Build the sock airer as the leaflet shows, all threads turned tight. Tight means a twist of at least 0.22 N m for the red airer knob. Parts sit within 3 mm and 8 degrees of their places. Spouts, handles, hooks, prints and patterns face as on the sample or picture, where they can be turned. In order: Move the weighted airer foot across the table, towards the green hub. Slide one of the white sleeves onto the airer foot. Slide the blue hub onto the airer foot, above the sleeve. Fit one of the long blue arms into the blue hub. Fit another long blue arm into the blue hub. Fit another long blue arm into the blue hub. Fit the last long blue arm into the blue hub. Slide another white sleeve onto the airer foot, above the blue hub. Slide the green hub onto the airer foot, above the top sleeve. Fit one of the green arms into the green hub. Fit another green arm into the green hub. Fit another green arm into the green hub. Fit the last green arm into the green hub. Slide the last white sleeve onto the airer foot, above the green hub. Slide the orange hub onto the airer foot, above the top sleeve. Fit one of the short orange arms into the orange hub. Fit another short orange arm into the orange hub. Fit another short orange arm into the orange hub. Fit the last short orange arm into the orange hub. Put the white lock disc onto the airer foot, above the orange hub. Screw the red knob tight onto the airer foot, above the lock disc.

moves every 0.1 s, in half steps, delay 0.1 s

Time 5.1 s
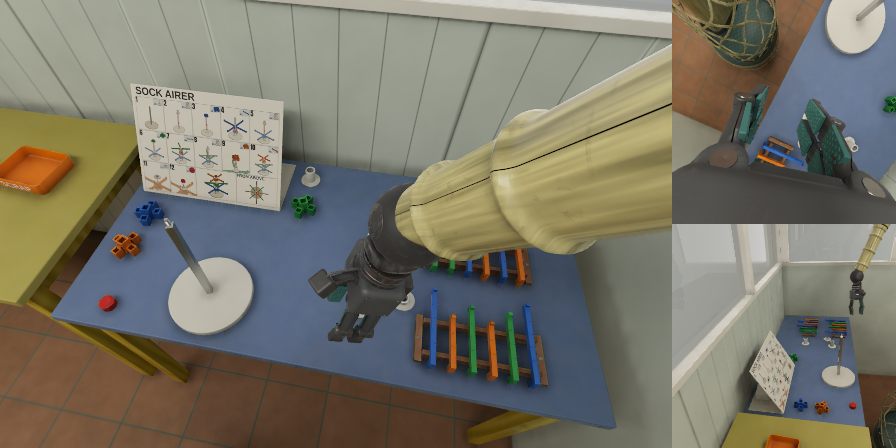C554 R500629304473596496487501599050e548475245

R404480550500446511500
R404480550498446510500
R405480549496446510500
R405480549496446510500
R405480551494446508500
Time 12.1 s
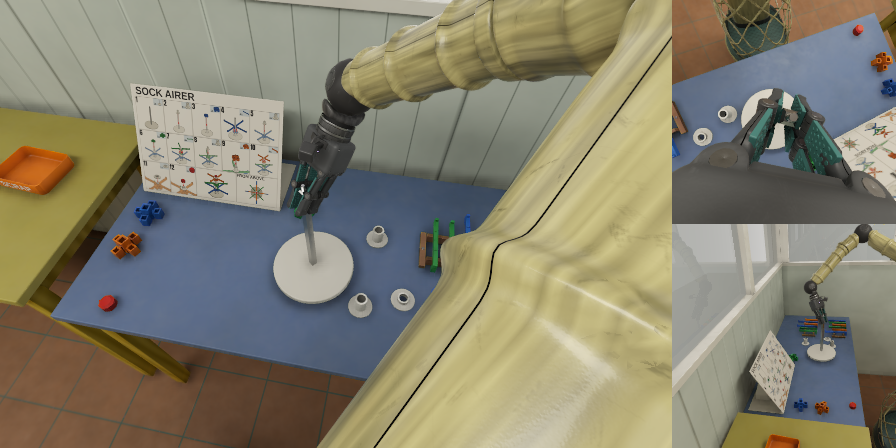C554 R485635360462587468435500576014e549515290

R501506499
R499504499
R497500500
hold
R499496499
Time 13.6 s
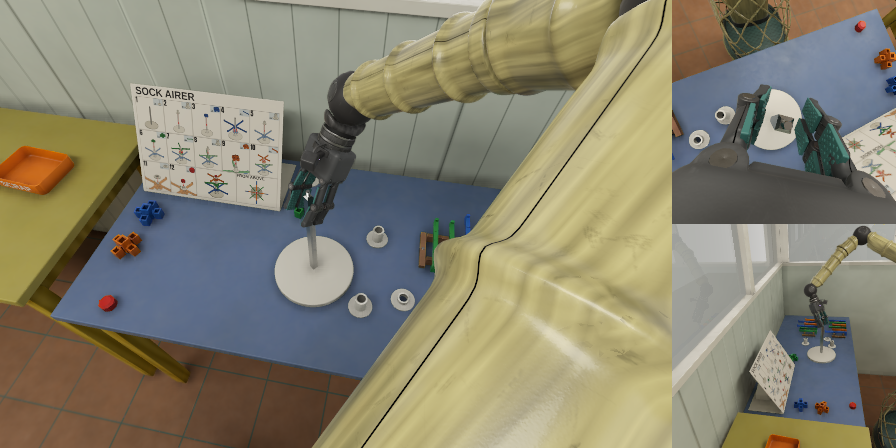C554 R485639360462586468436500576044e549517292

R531482523
R543478534
R556490532
R562510518500496500500
R553542489500494500500
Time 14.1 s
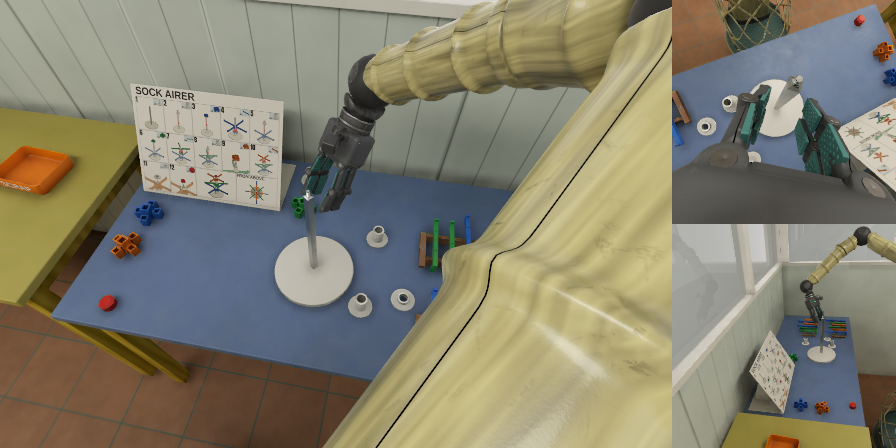C554 R497636367462586467435500576044e551520291

R541570461500492500500
R534582448501492499500
R531582446501492499510
R532580447500490500500
R531580448500490500500
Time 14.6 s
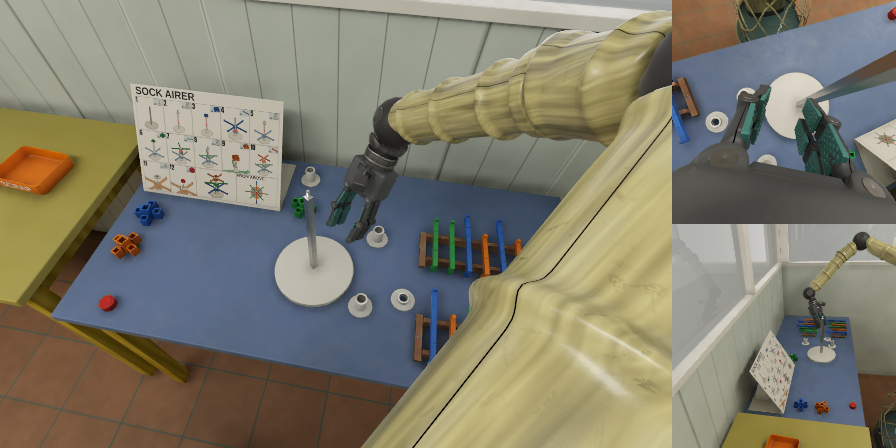C554 R508656356464587465430500571052e558529289

R532582447500492500500
R532578450500492500500
R527568455501494499500
R522558462500494497500
R515538475
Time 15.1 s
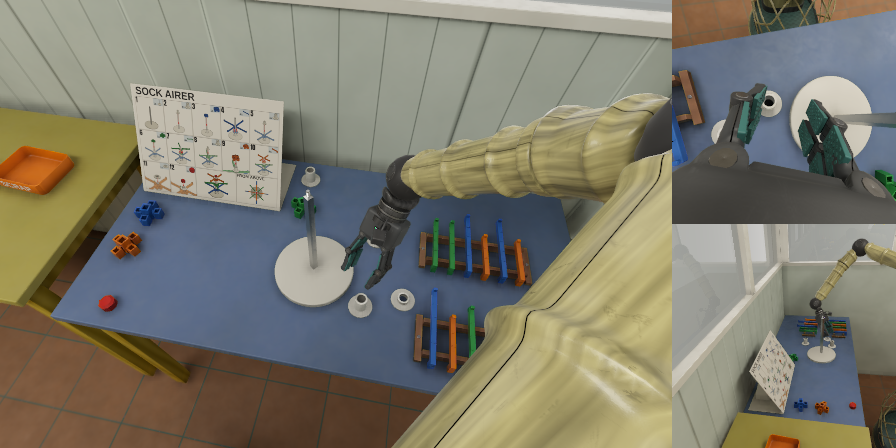C554 R517677342467587462425500566054e563539287

R509522486500498500500
R503510492
R500502497
hold
hold
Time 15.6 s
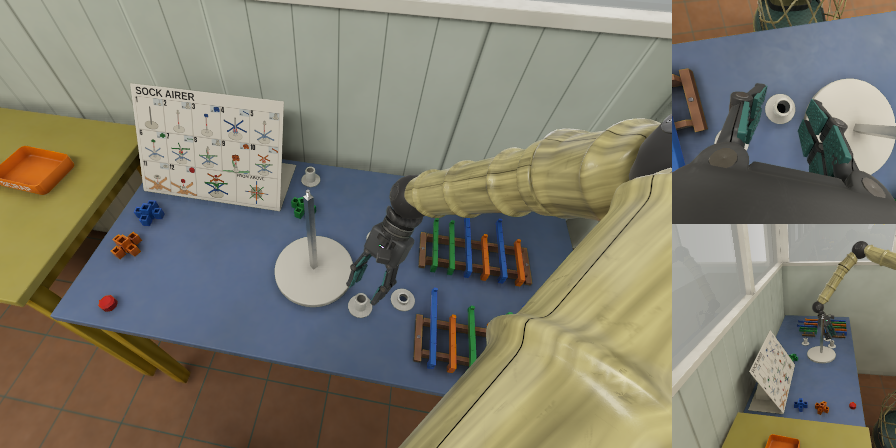C554 R519682339468586462424500565054e564541287

hold
hold
hold
R497498500
hold
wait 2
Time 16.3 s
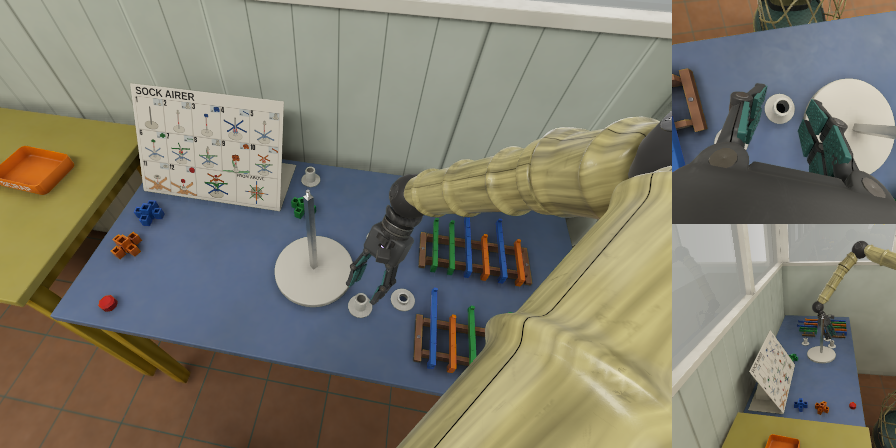C554 R518681340468587462424500565054e564541287

R500508500
R499520499
R497534500
R497544500
R499542499
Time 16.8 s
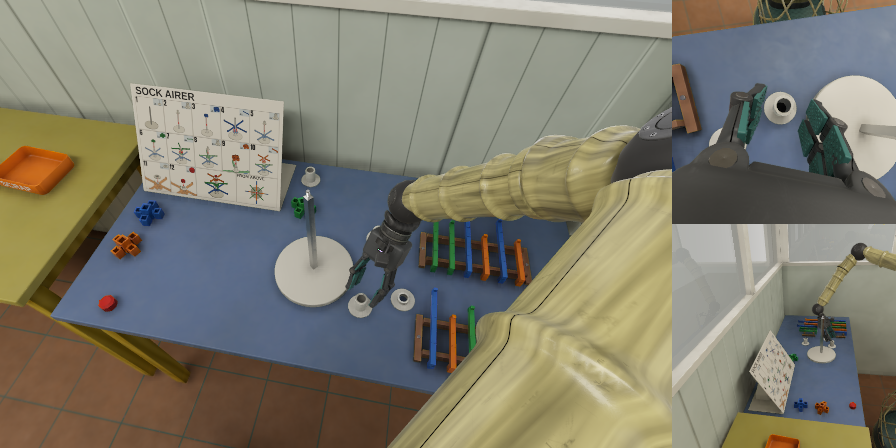C554 R518688340468586461424500564054e563546290

R500534500
R500524500501500499500
R499516499
hold
hold
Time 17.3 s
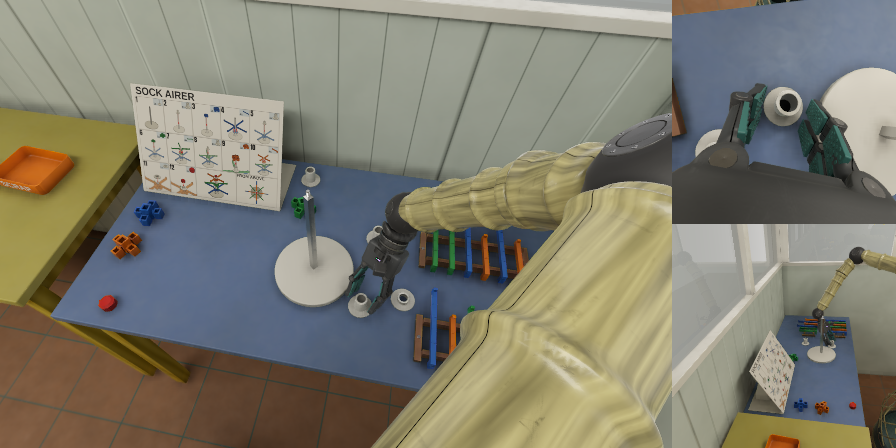C554 R518695339468587462424500564054e562550292

R499498501500500500460
R500500500500500500460
R500500500500500500460
R500500500500500500472
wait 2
R497488500
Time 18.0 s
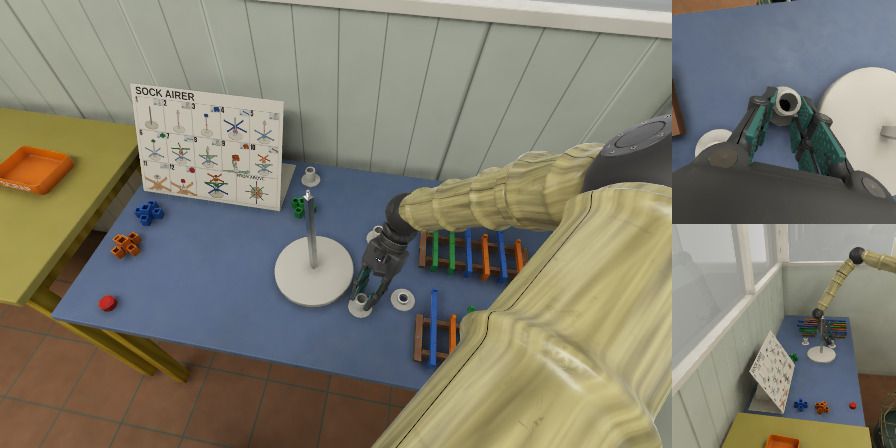C554 R518695340468587462424500564028e562550292

R497474500
R497452500
R493434501500498500500
R487414507e505448479
R481404509499496501500
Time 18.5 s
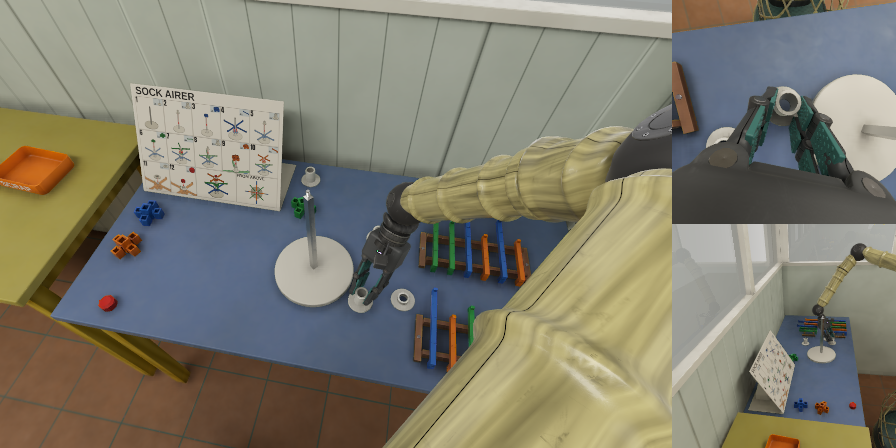C554 R517683340468587462423500564028e563540287

R476398512499494501500
R470398515499494499500
R467400518499494499500
R468402516499494501500
R471402516499494501500
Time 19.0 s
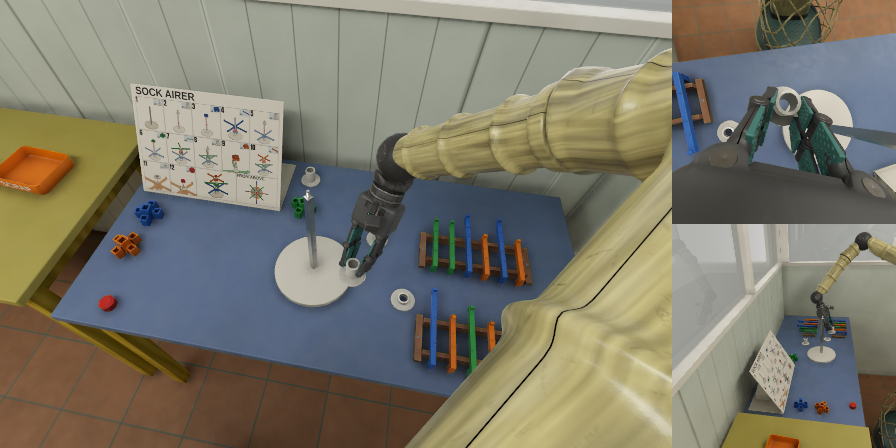C554 R510655344471587460420500560028e560523283

R470400515
R468400516497494500500
R468400516499494499500
R468400516500494500500
R467404518499494501500
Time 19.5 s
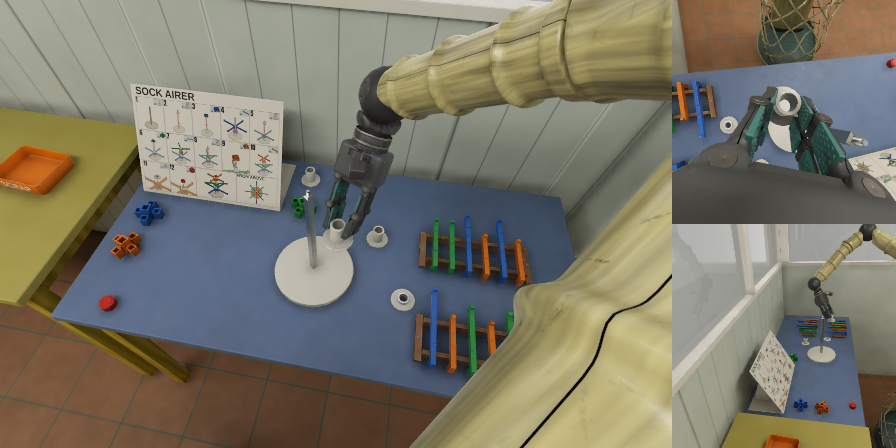C554 R502627348473587459417501556028e555508279

R462418530499494501500
R455436546500494500500
R455474554499494499500
R459510553497494500500
R472522540
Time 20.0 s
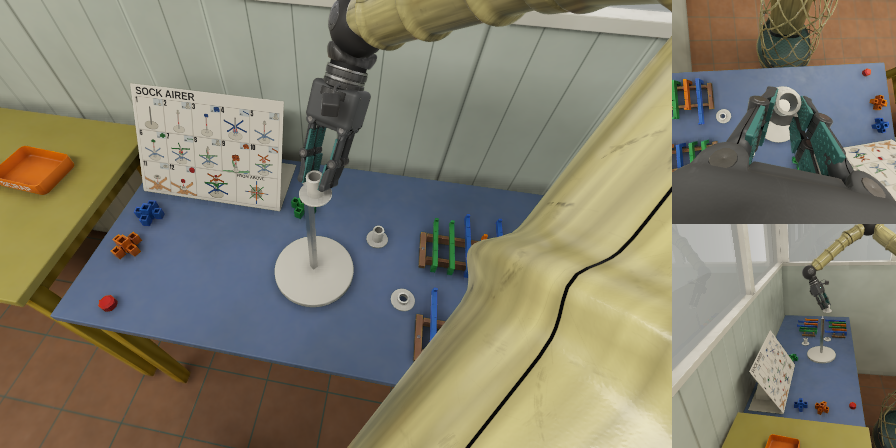C554 R491611359476587456414501551028e544505288

R485516525501498501500
R494506508
hold
hold
hold
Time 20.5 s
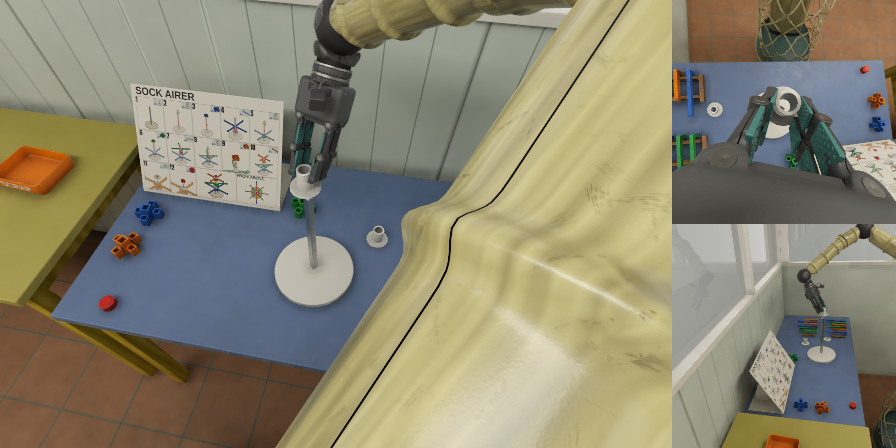C554 R488614363476586456413500549028e542507291

hold
hold
Re514514498
Re534536495
Re545550493
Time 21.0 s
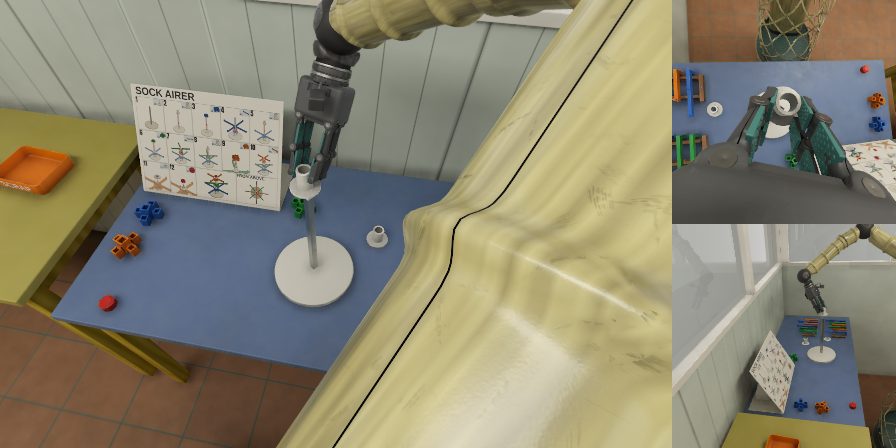C554 R488614363476587456413501549028e545510291

Re545554493
Re543556493
R497500500e538558494
Re536556494
Re528548495
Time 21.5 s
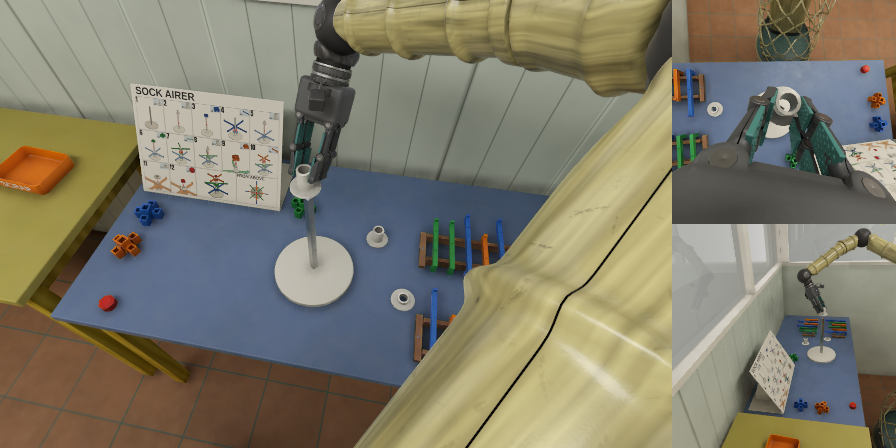C554 R488614363476587456413501549028e556525289

hold
hold
hold
hold
hold
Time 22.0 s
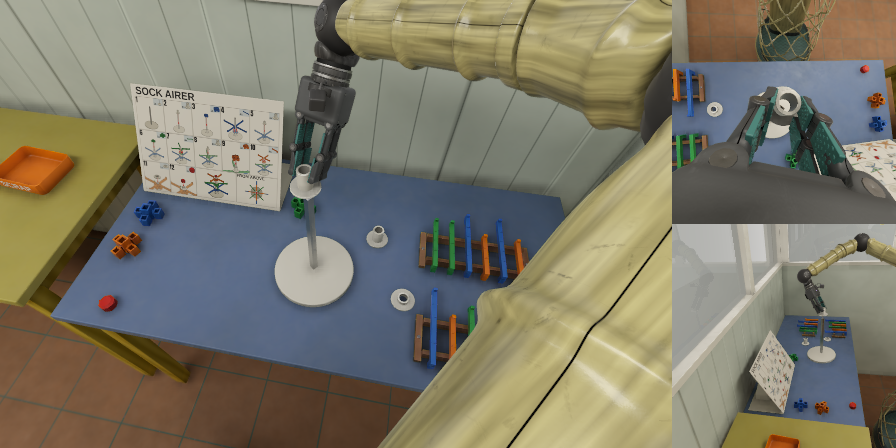C554 R488614363475586456413501550028e558528289

R503508497
R503514497
R501518499
R501518499501500499500
R500520500
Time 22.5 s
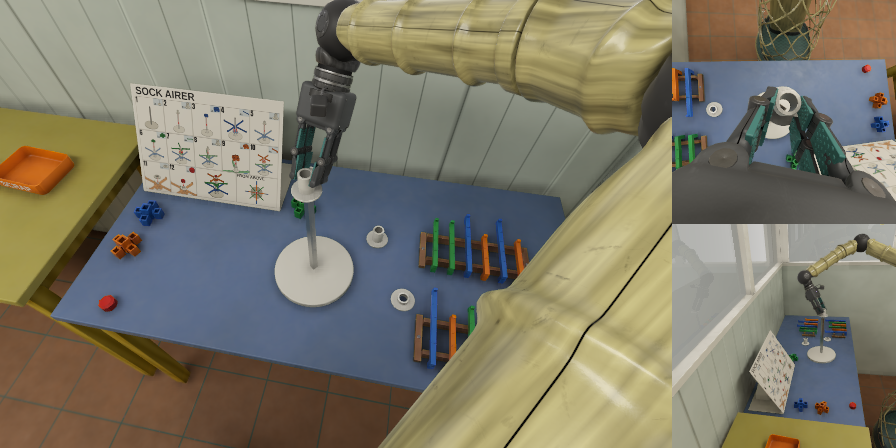C554 R489618363475586456413500550028e559530289

R500520500
R500520500
R499520501
R499526499e503518506
R499540499
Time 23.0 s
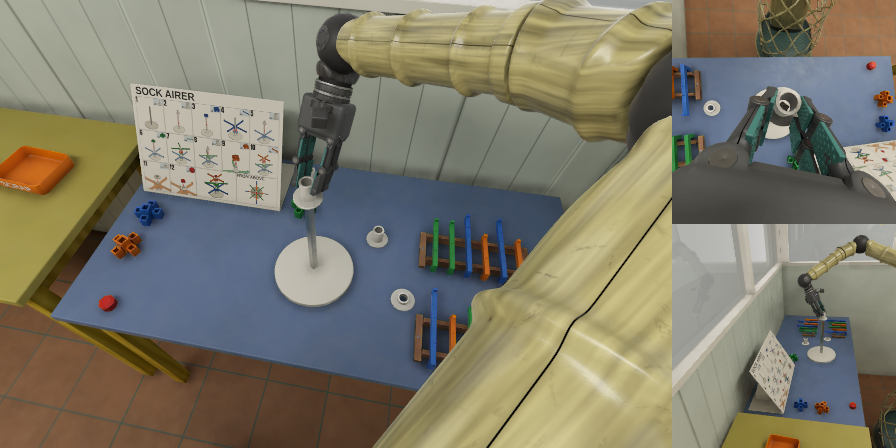C554 R489623363476587457413500550028e559533290

R499554499
R499572496
R499584496
R499582496e498544516
R499578496e498546516
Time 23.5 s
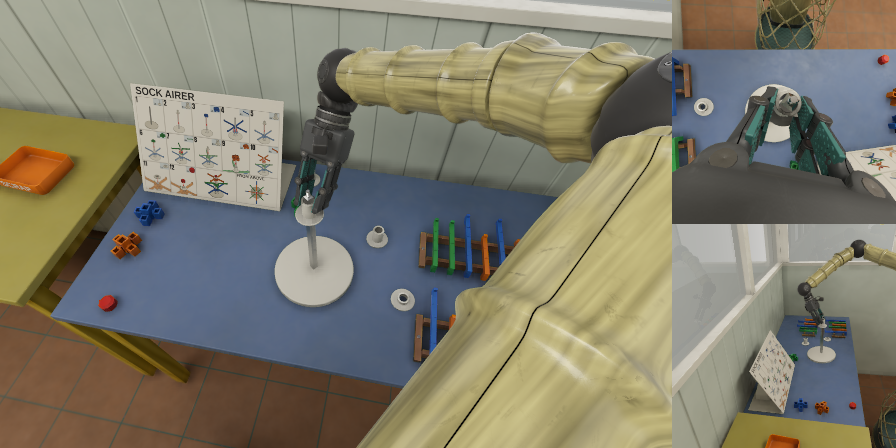C554 R489640364476587456413501550028e558542294

R497578497
R497578497
R497578497
R499578499
R499580499e491552517
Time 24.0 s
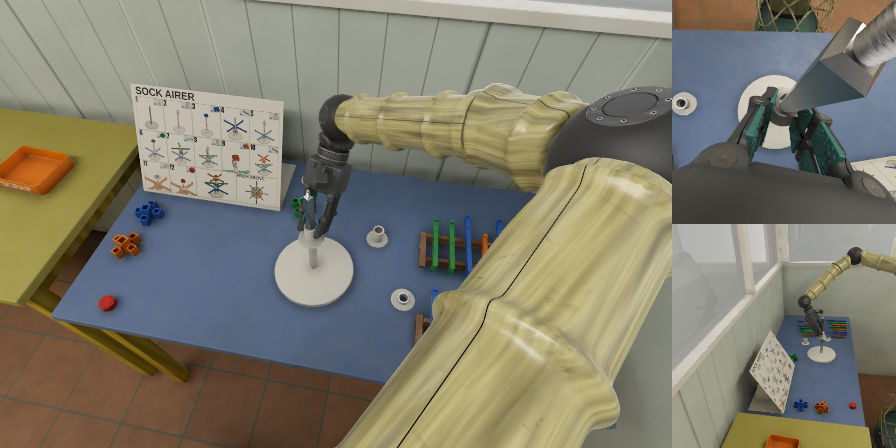C554 R489661364476587457413501550027e555553299

R500580497
R499576499
R499568499
R499560499
R499544499
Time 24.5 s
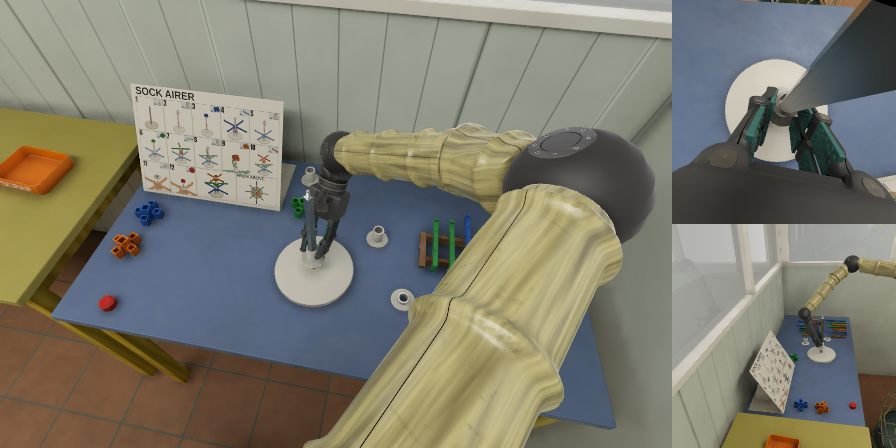C554 R489681364476587456413501550027e552564303

R499528499
R499518499
R499516499
hold
hold
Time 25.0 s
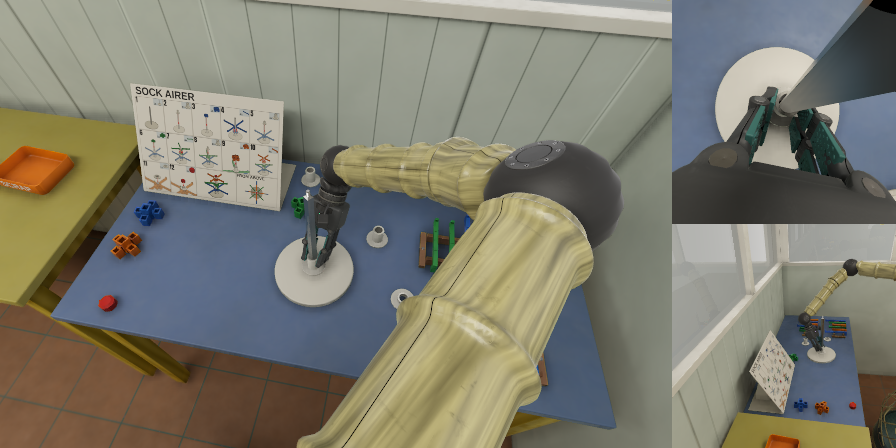C554 R489688364476587457413501550027e551568304

hold
R499500499500500500518
hold
hold
hold
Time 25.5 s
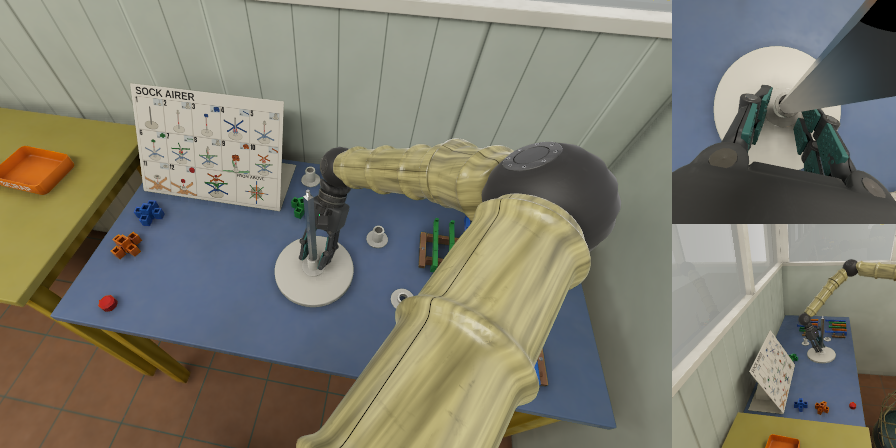C554 R488689363476587457413501550045e551568304

R501494504
R505488511e504504499
R512476524
R522464540
R506458550499504501500
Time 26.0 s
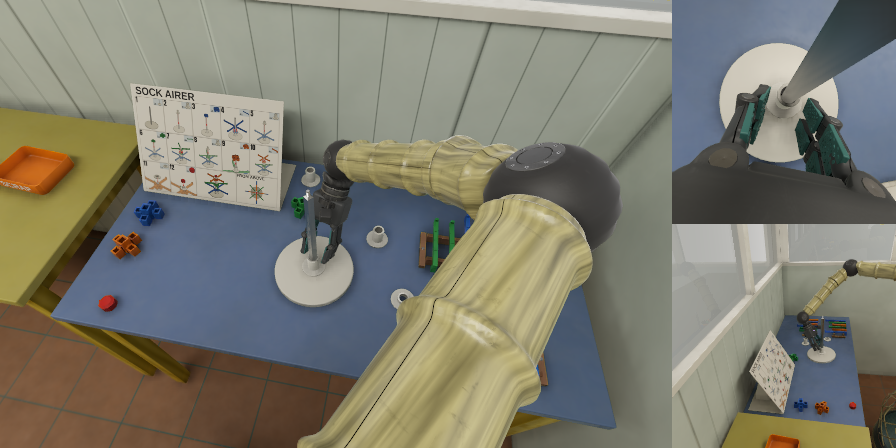C554 R492684369476587457413500550045e551567304

R470464550497512500500
R432478542497520500500
R409492532497526503500
R396502524497528503540e465518525
R395506523497526503540
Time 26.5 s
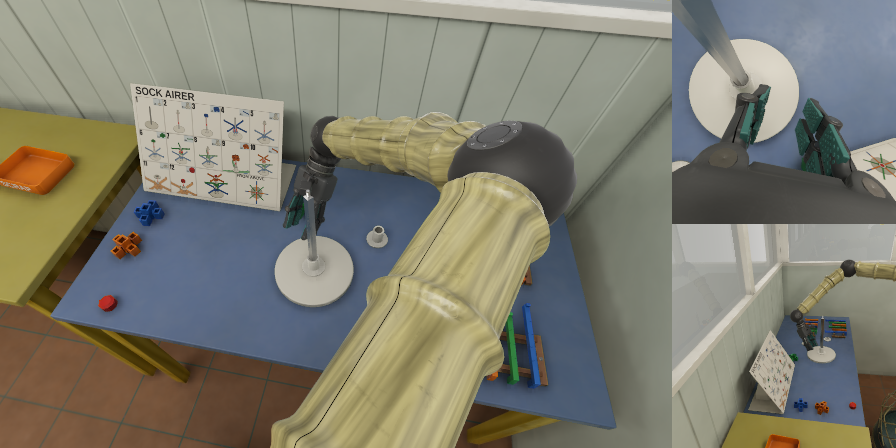C554 R473679379466585460424501565045e541568311

R390504524498526504540
R390502524498528504537
R391504521498528504500e460520525
R392506523498528504500
R393506524498528504500
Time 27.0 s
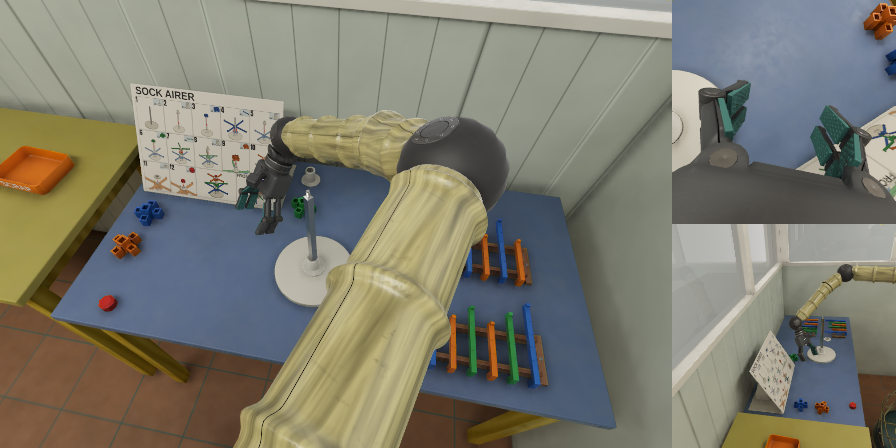C554 R444680386454583467443501582094e529572319

R392502523498528504500
R391504521498528504500
R392504523500528506500
R393504524500528506500e451516519
R395504523500528506500e449516519
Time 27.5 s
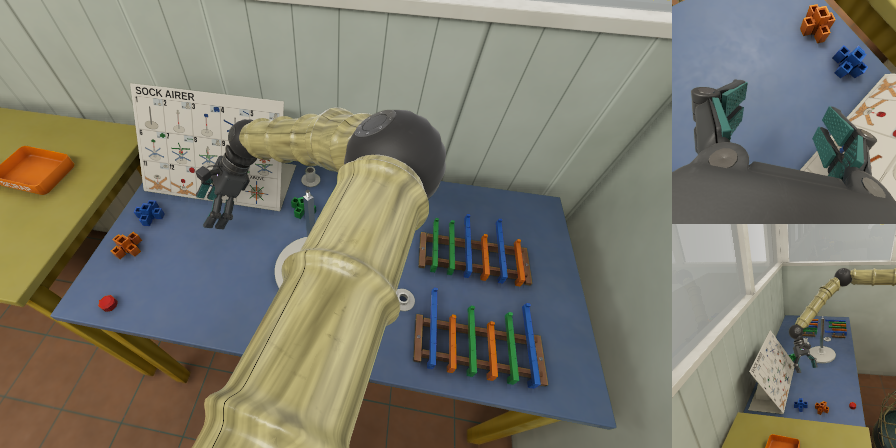C554 R414681393444580479466501594094e514575325

R395504523500528506500e446514518
R393504524500528506500
R392506523501528504500
R393504524501528504500
R399504522501526504500
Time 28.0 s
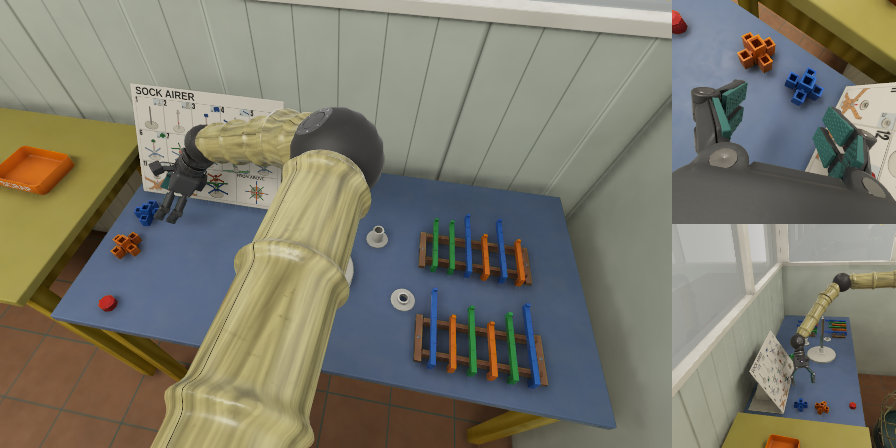C554 R385682399437577493491501600094e496577331

R412504521501524504500
R435502515503518503500
R457502510503512503500
R477500505501508501500
hold
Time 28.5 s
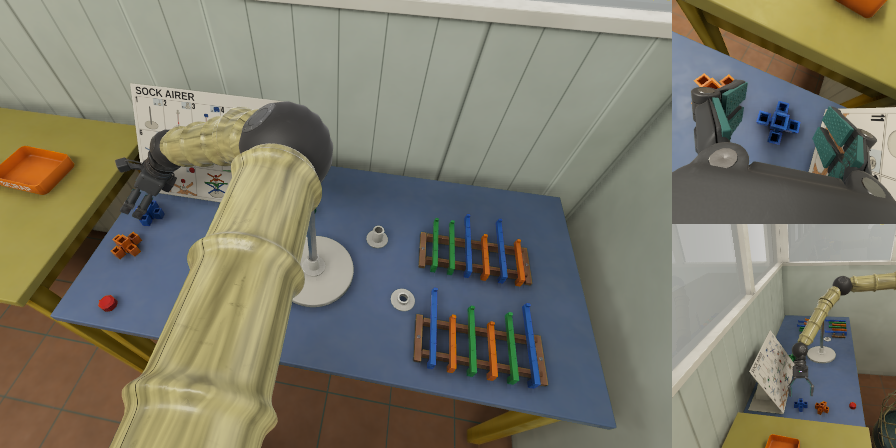C554 R369683403435576503506501600094e484577333

hold
hold
R500500500
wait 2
R500502500
hold
R503500500
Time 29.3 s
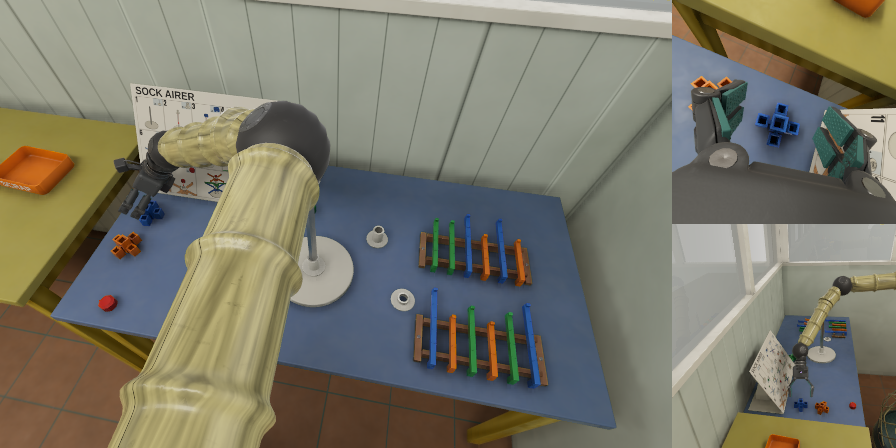C554 R368683403435576504506500600094e484578333

hold
R500500500
R497502500
R497514500
R500530500
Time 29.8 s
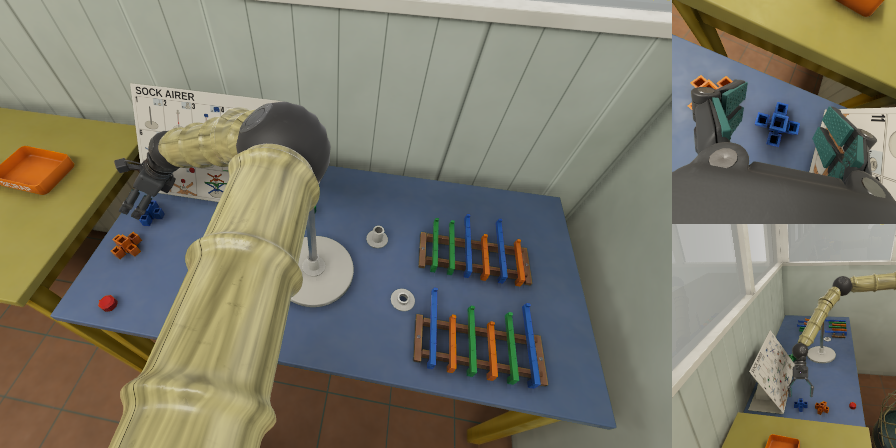C554 R368684403435576504506500600094e483579333

R503546500
R501552501
R500542500
R500526500
R500512500
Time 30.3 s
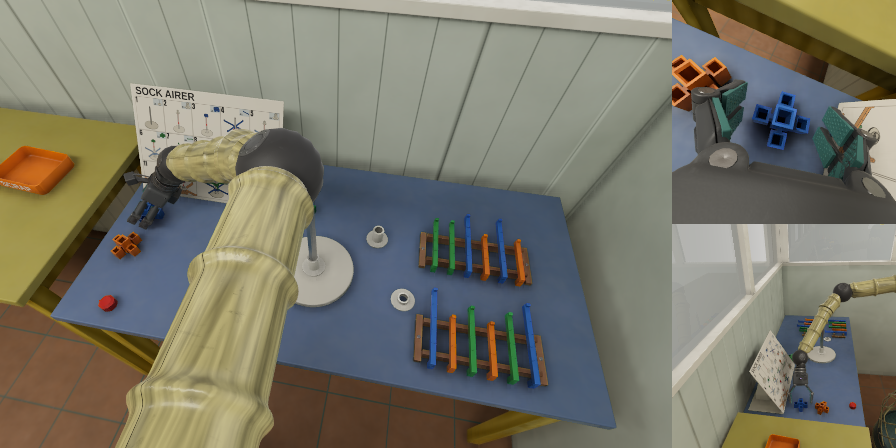C554 R369695403435575504506500600094e481588332

hold
hold
R500500500501502501460
R500500500501500501460
R501498499500500500460
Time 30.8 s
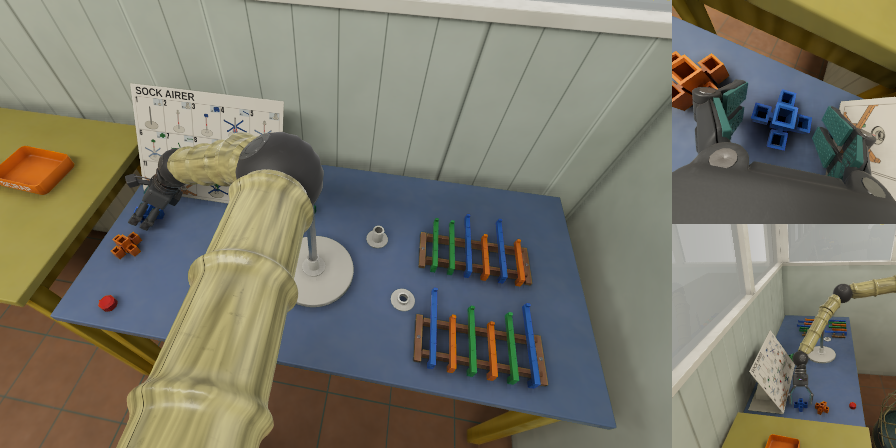C554 R369696403434575504506500600077e482589332

R500498500500500500460
R499500499500500500490
R500500500500500500490
R500500500500500500490
hold
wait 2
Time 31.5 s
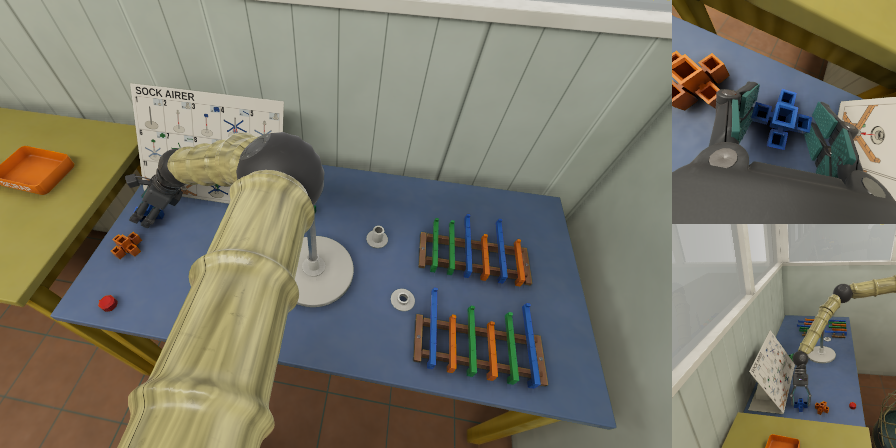C554 R369696403434575504506500600071e482588332

hold
R500490500
R501476499
R507454496
R516436493500496500500
R534426484500492500500e548444498
R554428473499488499500e571446490
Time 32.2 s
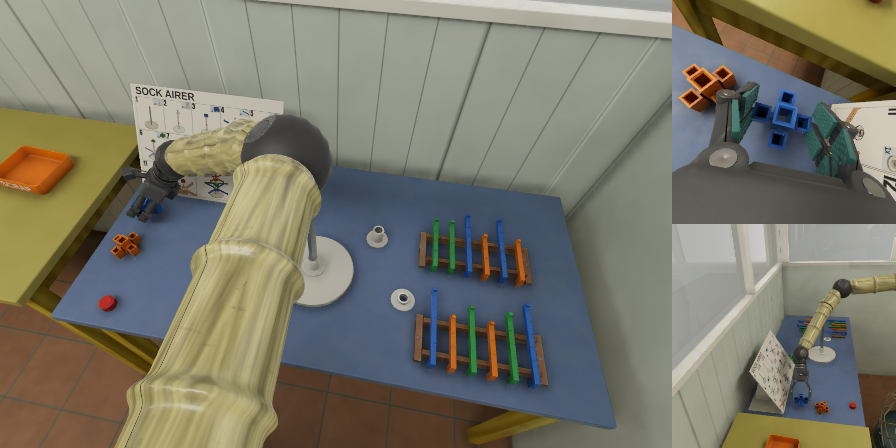C554 R371685402434575504505499600071e488577332

R571434468500486500500e581450486
R577440465499484501500e585460482
R579440464499484501500
R580444462497484500500
R580444462497482500500
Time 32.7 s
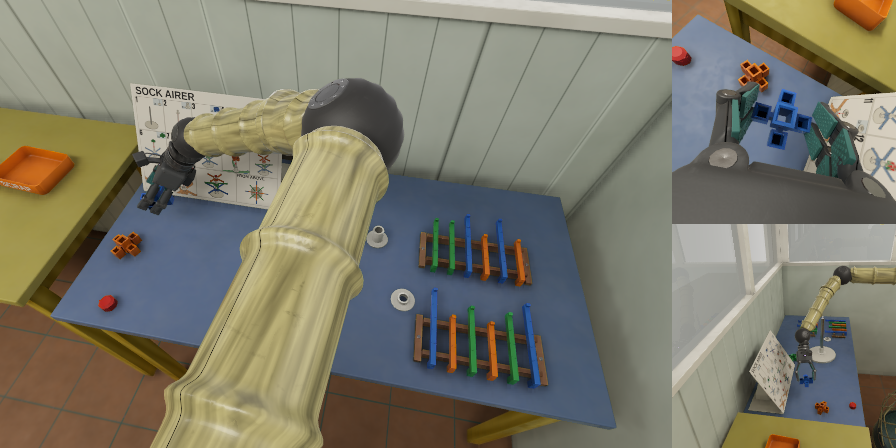C554 R391667393434575496492499600071e511564327

R580444462499482501500
R582442464499484501500
R583444462499484499500
R580444462499482499500
R577444462497482500500
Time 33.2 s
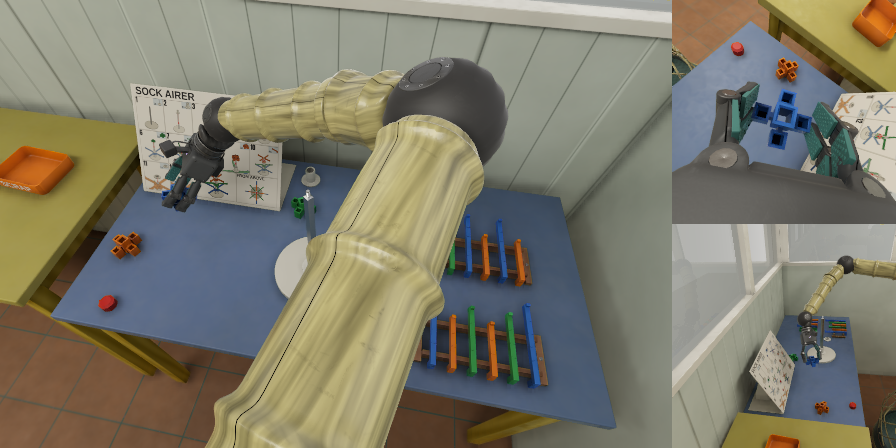C554 R414652383436576486478499597071e531553317

R579444464499484501500e566478456
R582444464499484501500e568480452
R582442464500482500500e562478452
R580444462499482499500e555474453
R579444461497484500500e551472452
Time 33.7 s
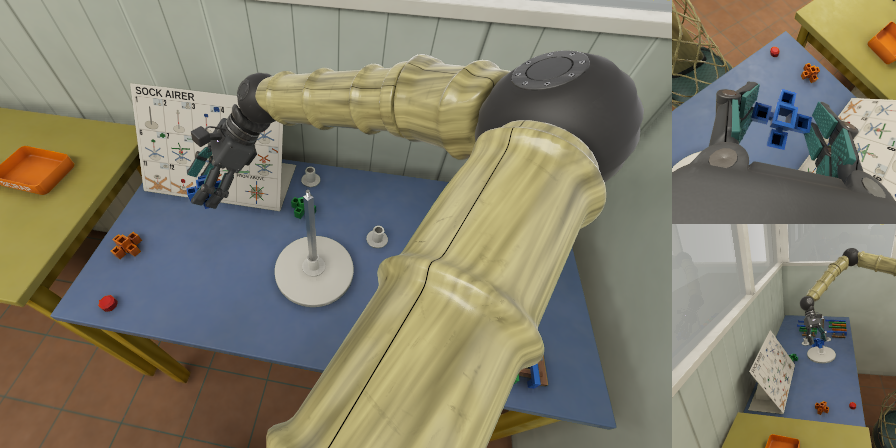C554 R436636372439575477463499593071e549546303

R579444464497484500500e549474450
R582444464500482500500
R582444464500482500500
R580442465497484500500
R580446468497484500500
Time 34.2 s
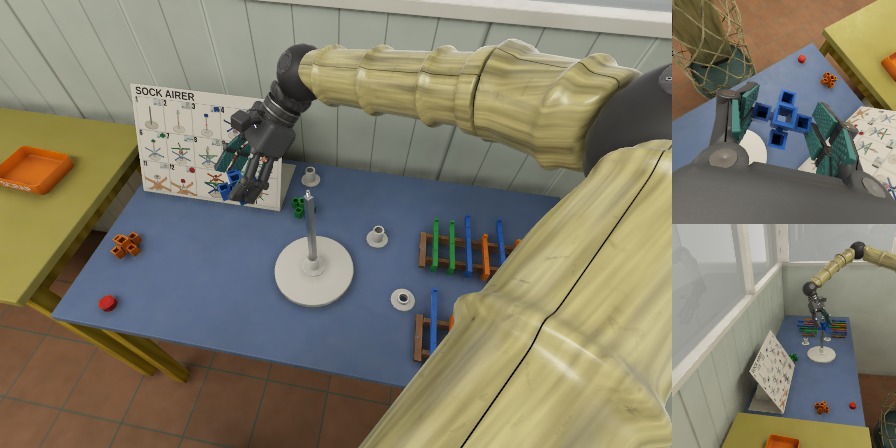C554 R458621362443575468450499587071e562539289

R588462485499482499500
R592482504499482499500e522508476
R586500509497486500500
R572512506499488501500
R549510503500492500500
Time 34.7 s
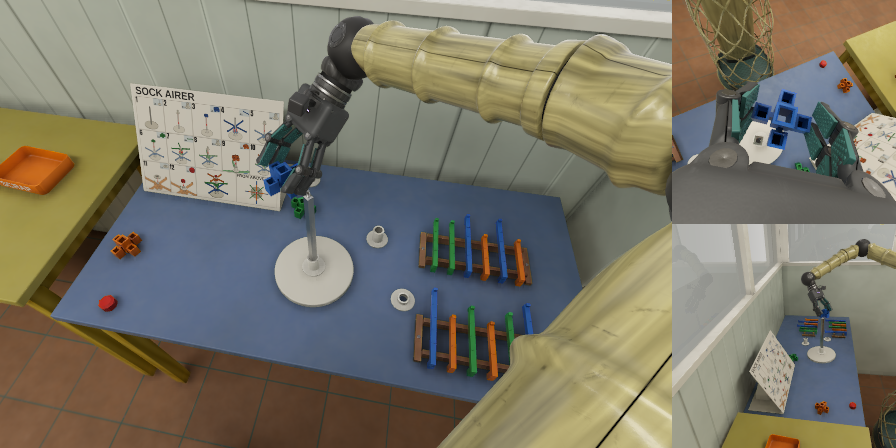C554 R481615360448575459439500579071e568540282

R530506499500494497500
R514502500
hold
hold
hold
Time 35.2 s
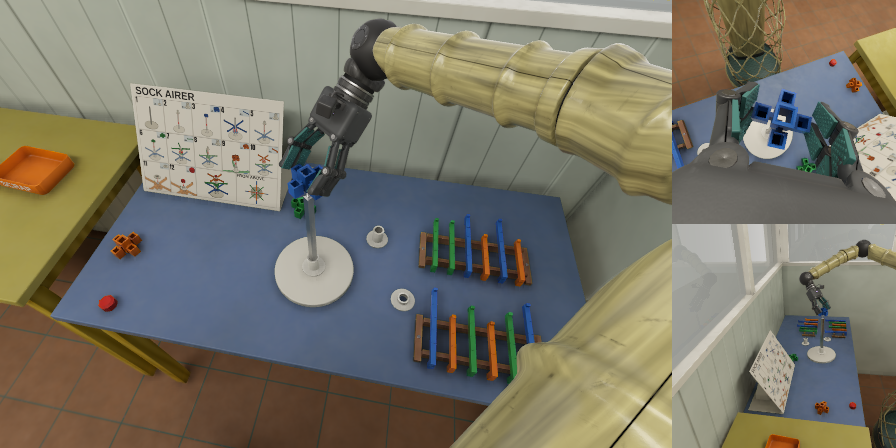C554 R487616360450575457436500576071e568540281

R499508499
R497514497
R499518499
R500518500
R499520499501500501500
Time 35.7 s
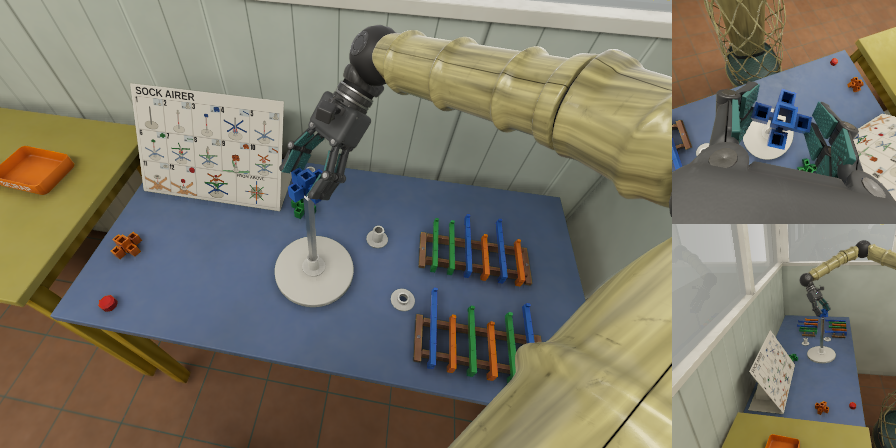C554 R487619360450575457436500576071e568542282

R499518499
R499518499
R499518501
R499524501
R499538499
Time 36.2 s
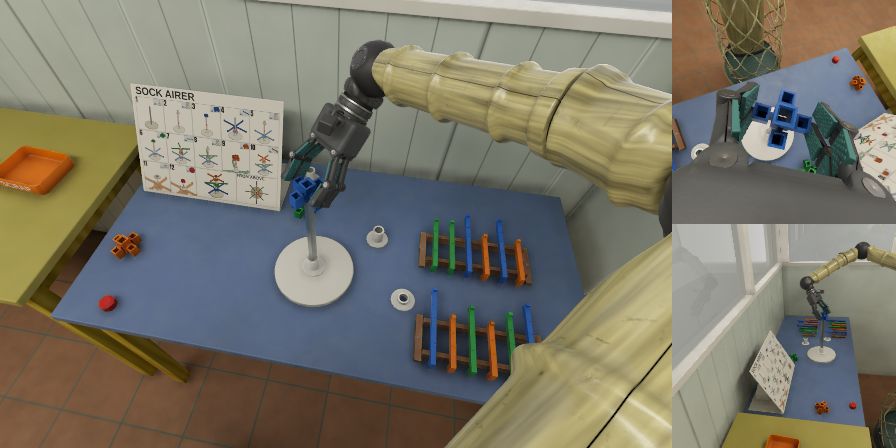C554 R487624360450575458435499576071e568544283

R499550499
R499562499e497534514
R499572499e498542513
R500576500
R500576500
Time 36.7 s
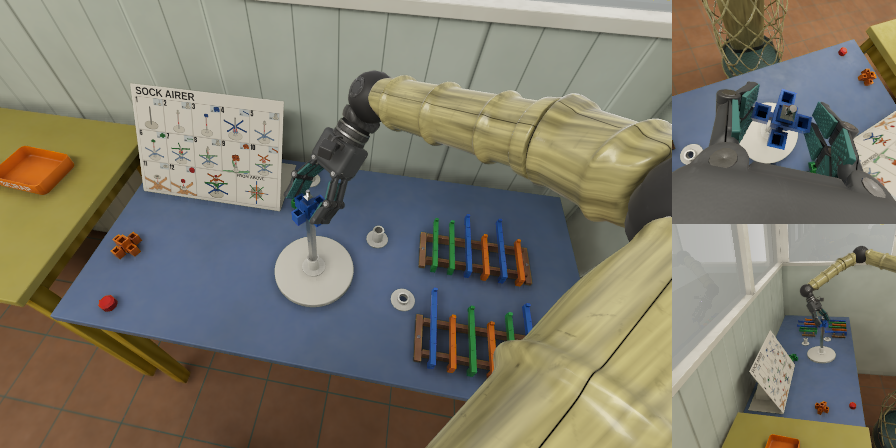C554 R487640360450575458436500577071e568553286

R499574499
R499574499
R499574499
R499574499e491542514
R499572499e493542510
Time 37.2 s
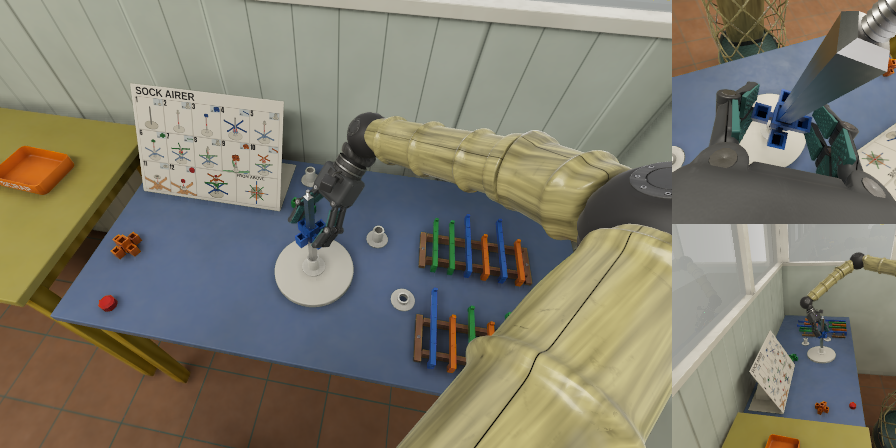C554 R487661360449575458436500577071e565563290

R500566500e491540511
R500554500
R499538499
R499528499
R499518499
